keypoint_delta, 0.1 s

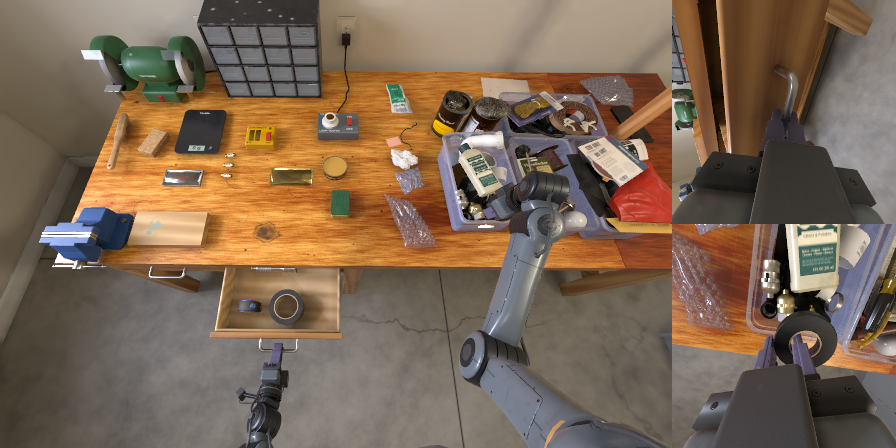R 443 700 338, 9 97 24, 90 -18 40, 25. L -186 986 -20, 0 57 82, 0 82 -57, 10. Base. Head -8 67. Camera 1020, 0 92 39, 100 0 0

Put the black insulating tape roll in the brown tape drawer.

R458505462522493521475500504 L500500494500494504500510494 E501500
